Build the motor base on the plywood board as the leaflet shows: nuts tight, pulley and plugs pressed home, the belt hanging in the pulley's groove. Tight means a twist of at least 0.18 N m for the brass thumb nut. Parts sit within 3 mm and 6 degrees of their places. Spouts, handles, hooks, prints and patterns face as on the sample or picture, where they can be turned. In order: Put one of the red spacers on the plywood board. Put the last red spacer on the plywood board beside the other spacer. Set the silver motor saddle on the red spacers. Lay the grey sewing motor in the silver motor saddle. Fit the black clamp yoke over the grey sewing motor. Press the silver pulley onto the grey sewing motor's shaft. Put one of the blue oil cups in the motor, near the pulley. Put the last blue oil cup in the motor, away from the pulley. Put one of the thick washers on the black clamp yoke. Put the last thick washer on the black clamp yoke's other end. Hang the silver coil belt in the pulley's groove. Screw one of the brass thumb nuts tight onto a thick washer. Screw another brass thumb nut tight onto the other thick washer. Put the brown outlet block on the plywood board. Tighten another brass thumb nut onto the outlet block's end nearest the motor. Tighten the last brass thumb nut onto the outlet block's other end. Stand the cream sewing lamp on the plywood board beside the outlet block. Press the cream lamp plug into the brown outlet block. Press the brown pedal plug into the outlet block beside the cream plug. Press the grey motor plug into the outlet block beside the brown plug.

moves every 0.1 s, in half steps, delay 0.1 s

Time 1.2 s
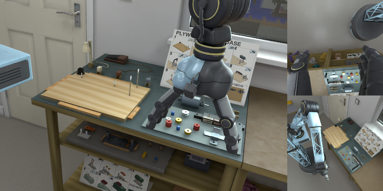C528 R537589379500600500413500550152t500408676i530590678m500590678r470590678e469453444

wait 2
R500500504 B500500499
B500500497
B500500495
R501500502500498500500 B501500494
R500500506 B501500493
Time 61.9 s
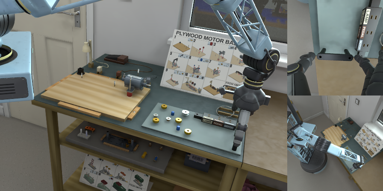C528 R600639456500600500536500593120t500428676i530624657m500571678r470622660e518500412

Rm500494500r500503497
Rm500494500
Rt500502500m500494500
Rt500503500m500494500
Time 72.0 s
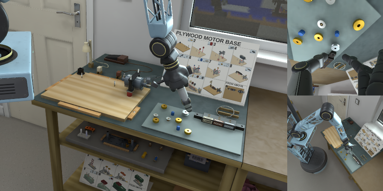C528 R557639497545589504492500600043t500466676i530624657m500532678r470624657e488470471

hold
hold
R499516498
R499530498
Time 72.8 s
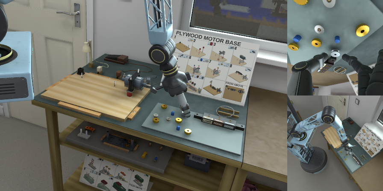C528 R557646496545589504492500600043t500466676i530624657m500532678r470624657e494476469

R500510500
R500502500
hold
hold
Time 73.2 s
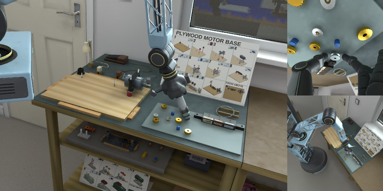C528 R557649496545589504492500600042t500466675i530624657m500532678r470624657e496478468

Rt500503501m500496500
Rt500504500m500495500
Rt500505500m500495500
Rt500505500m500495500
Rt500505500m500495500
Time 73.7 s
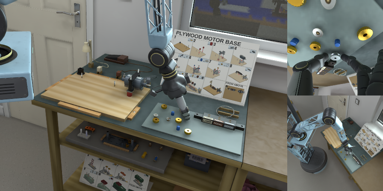C528 R557649496545589503492500600036t500468676i530624657m500527678r470624657e496478468

Rt500505500m500495500
Rt500505500m500495500
Rt500505500m500495500
Rt500501500m500499500
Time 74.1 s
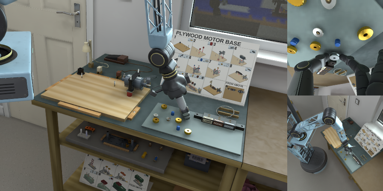C528 R557649496545589503492501600028t500471676i530624657m500522678r470624657e496478468

Rt500512496i500497503m500483493r500497503
Rt500523491i500493506m500467484r500493506
Rt500531486i500493506m500458476r500493506
R498492501i500492506r500492506
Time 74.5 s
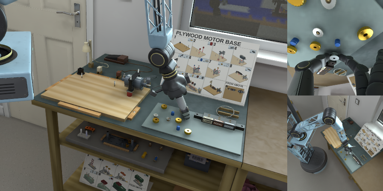C528 R557649496545589503492501600023t500473676i530622660m500519677r470622660e496478469

R498474501i500492506m500458476r500492506
R498468501501502504500t500524491i500492506m500464482r500492506
R496480501501502508500t500518494i500492505m500472487r500492505
R497492508500502511500t500512496i500492505m500480492r500492505
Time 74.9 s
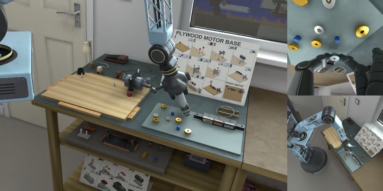C528 R556645496544589504492500600021t500475675i530612667m500519677r470612667e493474469

R495496509500502511500i500492505r500492505
R490500506500502511500t500515496i500492504m500478491r500492504
R491500504500502511500t500513496i500495503m500479492r500495503
R495492509502504510500i500497501r500497501
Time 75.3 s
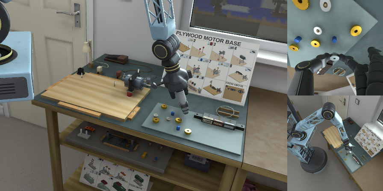C528 R555644498537593504493499600022t500474675i530602673m500520678r470602673e486473478

R496490512504504509500t500515495i500497501m500477491r500497501
R496494510502502510500t500513496m500479492r500498501
R496494506500502511500i500497501r500497501e456522563
R491492515502504516500i500497501r500497501
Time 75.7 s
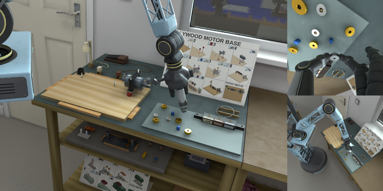C528 R554643499530595505496496600023t500474675i530597675m500520678r470598675e476476494

R483492522503506529500e480526541
R479496523505508539500e504524516
R476496527505510545500t500516494m500475489e526530500
R473496530506512552500t500519493m500471486e539538495
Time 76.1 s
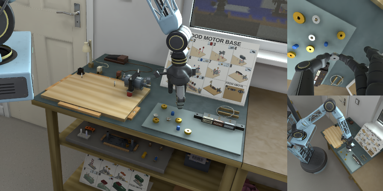C528 R550641504511599507501493600023t500474675i530594676m500520678r470595676e471481503

R470496534507514555500t500523491m500466483e551548492
R471496535508514557500t500526489m500462479e560556484
R471496535509512559500t500528488m500458476
R469498536509512559500
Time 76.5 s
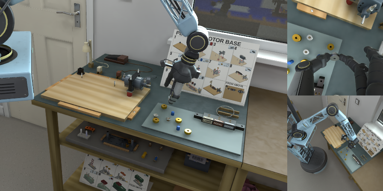C528 R543640511474596512513491599022t500475675i530594676m500519678r470595676e480490501

R469500536511514558500m500457476
R467500537511514558500
R467500537511514558500
R467502537511514558500e569590453
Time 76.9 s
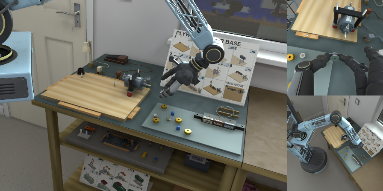C528 R535638520439577521526494596021t500475675i530594676m500519678r470595676e494506496

R471502531509512550500e562580451
R481500523508510540500
R489500515505508524500
R494502507
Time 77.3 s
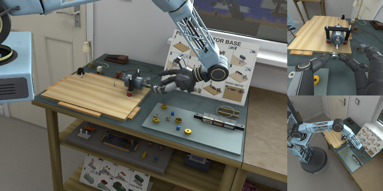C528 R529638526418550530534500594021t500475675i530594676m500519678r470595676e505522489

R498500501503502503500t500525489i500499501m500462479r500499501
Rt500519493i500496502m500469485r500496502
Rt500514495i500494502m500477490r500494502
R494500502500506500500t500512496i500497501m500479491r500497501
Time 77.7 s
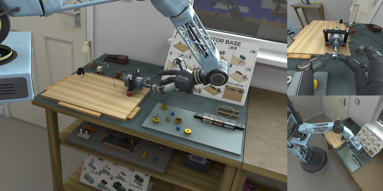C528 R528638527417545532536500593021t500475675i530593677m500519678r470594677e506524488

R485502506500512500500i500501499r500501499
R482502509500510500500i500504499r500503499
R482502509
R482500509i500502499r500502499
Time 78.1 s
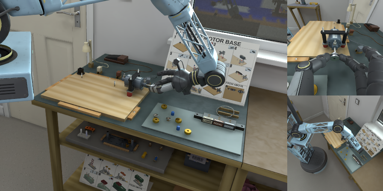C528 R526638529419545537541500591022t500474675i530592677m500520678r470592677e505522488

R481500507
R487498505
R492500501
hold
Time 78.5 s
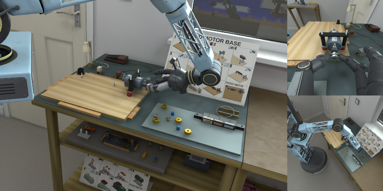C528 R522638530419545537542500591022t500474675i530593677m500520678r470593677e504520489

R500500500
hold
R496500501
R489500504
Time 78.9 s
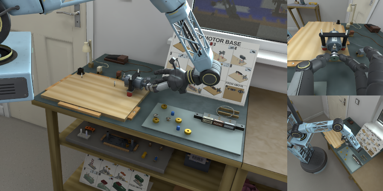C528 R522638530419545537541500591022t500474675i530594676m500520678r470593676e504519490

R483500507
R485500506t500513496i500501500m500478491r500501500
R485500506t500516494m500473488
R481502507t500519493m500469486
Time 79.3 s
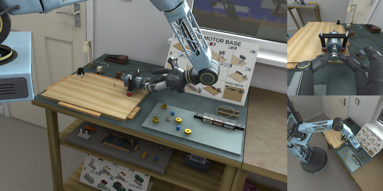C528 R520638531419546537542500591022t500474675i530594676m500520678r470594676e503518490

R481502507t500522492m500465483
Rt500525490m500461479
Rt500527488m500457476
Rt500528488
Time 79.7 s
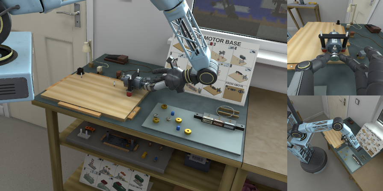C528 R520638531419546537542500591021t500475675i530595676m500520677r470595676e502517491

hold
R491502504
R496502501
R504502499
R509502496
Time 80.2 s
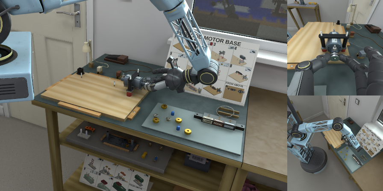C528 R520638531419546537541500591021t500475675i530595676m500519677r470595676e503518491

R509502496
R507500495
hold
R503498497
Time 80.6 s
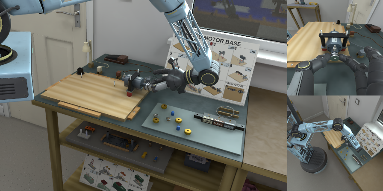C528 R521639531419545537541500591021t500475675i530595676m500519677r470595676e503519490

hold
R499500498
R496500500
hold
R496500501t500525490i500499500m500461480r500499500
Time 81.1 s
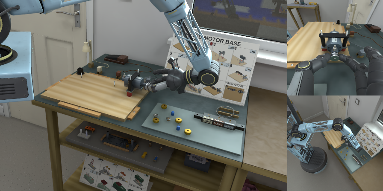C528 R521638531419545537542500591021t500475675i530595676m500520677r470595676e503519490

Rt500527488m500458476
Rt500528488
R498500501t500525489i500501500m500461479r500501500
Rt500512496m500481493
Rt500499500i500499500m500499500r500499500
Ri500499500m500501500r500499500
hold
Rt500499500
Rm500501500
Rt500494500i500506497m500506500r500506497
Rt500490500i500518491m500512500r500518490
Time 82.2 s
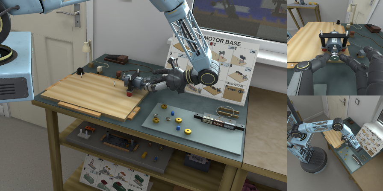C528 R520638531419545537541500591027t500472675i530594676m500523678r470593676e503519490

Rt500490501i500520489m500510500r500520489
Rt500496501i500516490m500505500r500516490
Ri500514489r500515490
Rt500502500i500511492r500510493
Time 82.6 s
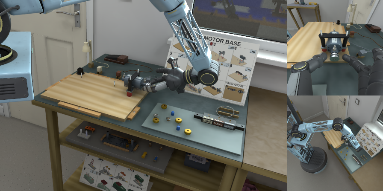C528 R520638531419545537541500591046t500464676i530617663m500533678r470617663e503519490

Ri500508494r500507494
hold
Rr500503498
Rr500505496
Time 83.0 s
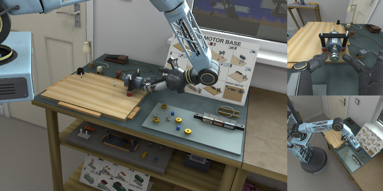C528 R520638531419545537541500591044t500465676i530625657m500533678r470621661e503519490

Rr500503497
R509494496r500501499
R522488491r500501499
R530486488
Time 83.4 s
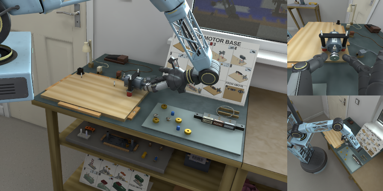C528 R522638531419546537541500591044t500465676i530625657m500533678r470623659e503519490

R530486488
R519492493
R507496497
hold
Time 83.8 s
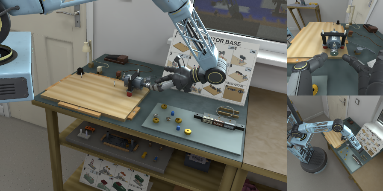C528 R527635529419545537541500591044t500465676i530625657m500533678r470623658e505520488

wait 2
Rt500496502m500504502
Rt500480506m500520505
Rt500463505m500538504
Rt500451499m500543499
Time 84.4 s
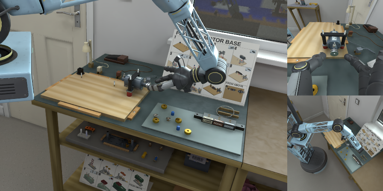C528 R527635529419545537541500591067t500454680i530625657m500545682r470623658e505520488

Rm500538495
hold
Rt500486495
Rt500492497
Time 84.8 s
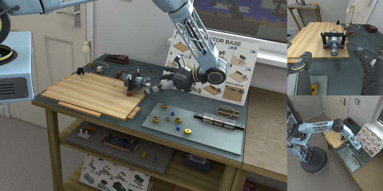C528 R527635529419545537541500591152t500413678i530625657m500589679r470623658e505520488

Rt500496499m500500499r500501499
R503492497499502496500t500503500m500496500
R505482491495504493500t500508500m500493500
R508484484490506487500t500510499m500491500r500502498
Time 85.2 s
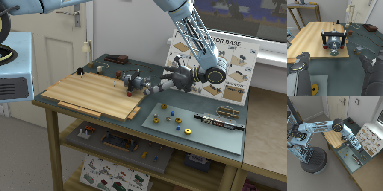C528 R527634528420547537542500591152t500410677i530625657m500587678r470623659e505518488

R512498476485510480500t500510499m500490500e482448503
R514506471483512479500t500509499m500490500
R515506468482510477500t500508500m500490500
R516508470481510475500t500506500m500489500
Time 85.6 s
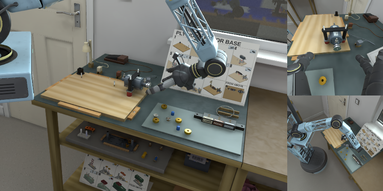C528 R530634523430561537550504587129t500422676i530625657m500574678r470622660e501508488

R515508472480512476500t500506500m500489500
R515508472480512478500t500507500m500489500
R514506471482510477500t500508500m500489500
R512508471482510477500t500508500m500489500
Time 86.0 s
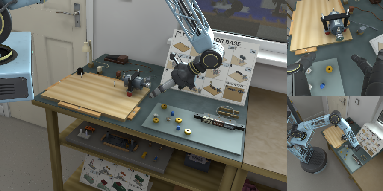C528 R533637516445576533558507581108t500430676i530625657m500561678r470622660e494499492

R515506472481510475500t500508500m500489500
R514508471480510476500t500509500m500488496
R513508473480512478500t500509500m500488491
R513510473482512477500t500509499m500489486
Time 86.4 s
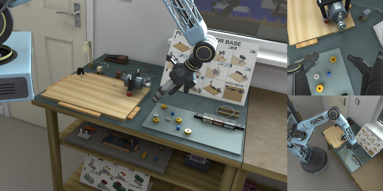C528 R537639510461588526565507575084t500439676i530625657m500546676r470622660e487493497

R515510472481510475500t500509499m500490486
R515508472481510475500t500509499m500491491
R513508473480512478500t500510495m500490496
R512510471480512478500t500511490m500490499
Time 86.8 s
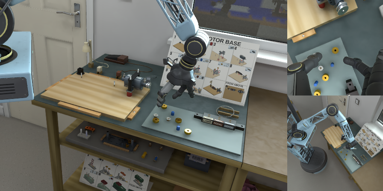C528 R540641504479596516573505568060t500449675i530625657m500532661r470622660e479489502

R513512473482510477500t500511485m500494499e461496531
R512510476482510477500t500510487m500496500e463500530
R512508476483510479500t500510491
R508506484488506486500t500508496
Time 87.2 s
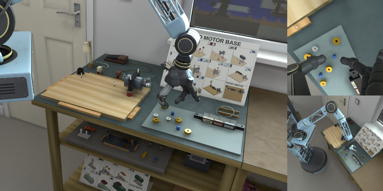C528 R544643497495600504579501561037t500464660i530625657m500524660r470622660e471488509

Rt500506499
Rt500505501
Rt500503501m500499500
Rt500500501m500500499
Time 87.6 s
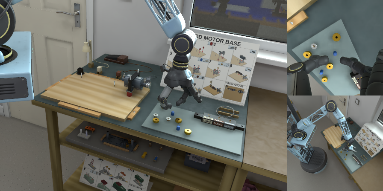C528 R545644496500600500580500560029t500471658i530625657m500523660r470622660e468489512

R499510498t500502500m500501500
R501524497r500504496
R501532497
R500532500
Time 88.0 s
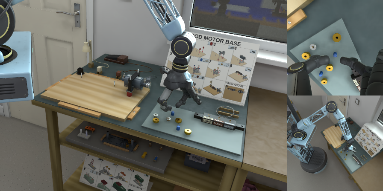C528 R545647496500600500580500560027t500473658i530625657m500524660r470622659e469491512

R498528501t500501500
R500520500
R500512500
hold
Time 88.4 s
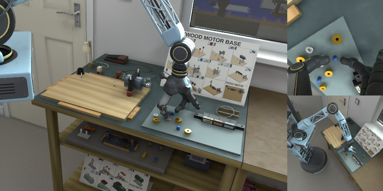C528 R544653496500600500580500560027t500474658i530625657m500524660r470622659e471496513

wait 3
Rt500502500m500498500r500503497
Rt500505500m500495500
hold
Rt500504500m500495500r500503497
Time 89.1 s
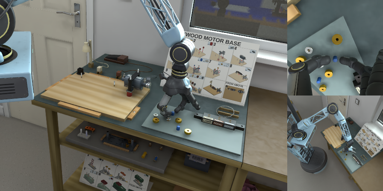C528 R544653496500600500580500560021t500477658i530625657m500521660r470622660e471496513

Rt500503500m500495500
Rt500503500m500495500
Rt500504500m500495500
Rt500504500m500495500
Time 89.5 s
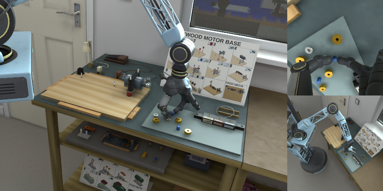C528 R544653496500600500580500560012t500480658i530625657m500515660r470621661e471496513

Rt500500499m500498499
Rt500507495i500497502m500487492r500501499
Rt500513491i500494505m500478485r500498502
Rt500517489i500493506m500474481r500494505
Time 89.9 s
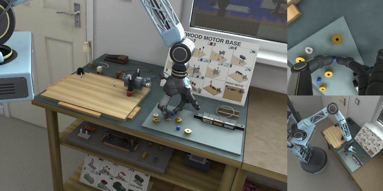C528 R544653496500600500580500560008t500482657i530622659m500513659r470620661e471495513

R500496500t500516490i500492506m500475483r500493505
R495482504499498498500t500517490i500492506m500474483r500492506
R486468514499494498500i500492506r500494504
R469460534500484500500i500492505r500494504e463464504
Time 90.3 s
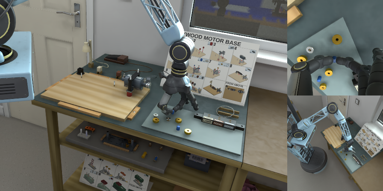C528 R544650496500600500579500561006t500482657i530613666m500512659r470612668e470494513

R456460552500476500500i500492505e451458507
R449458561498474501500i500494504r500495503e442460512
R444454566498472501500i500493504e436462513
R445454567500470500500i500495502r500497502
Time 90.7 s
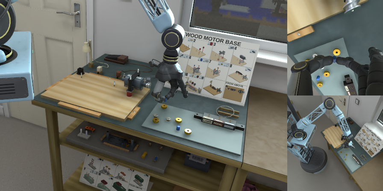C528 R534641508500600500568500574006t500483657i530605672m500512659r470606672e460486514

R444454566501470502500i500498501r500497502
R444454566499472503500i500497501
R446456565498472501500i500496502r500499500
R449458560500472500500e448468499
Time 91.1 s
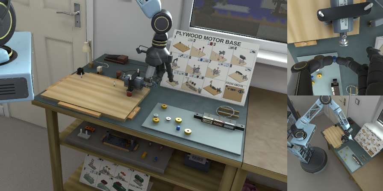C528 R523631522500600500550500587006t500483657i530599675m500512659r470602674e446478516

R454462553500476500500e457470494
R466472539501482502500i500498501r500497501e468480496
R479482528501488502500e480490499
R492492512r500496502e491494499
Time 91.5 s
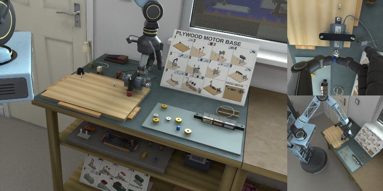C528 R514624533500600500535500594006t500483657i530596676m500512659r470600674e436472516

Rr500496502e498498501
hold
hold
R500514500503500497500
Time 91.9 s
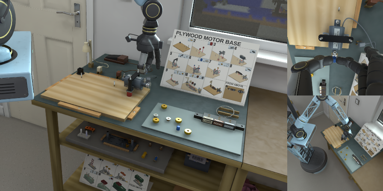C528 R513624533500600500534500594006t500483657i530596676m500512659r470596676e434471516

R498528501506500493500
R498532501506500493500
R501524502505500496500
R502518499504500500500
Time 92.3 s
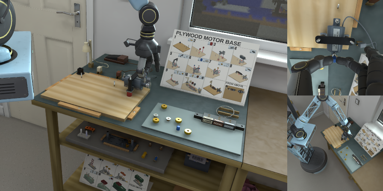C528 R513629534504600503534496594006t500483657i530596676m500512659r470596676e436472516

R500516500503500503500
R500516500503500507500
R496516501504500511500
R496516501505500513500
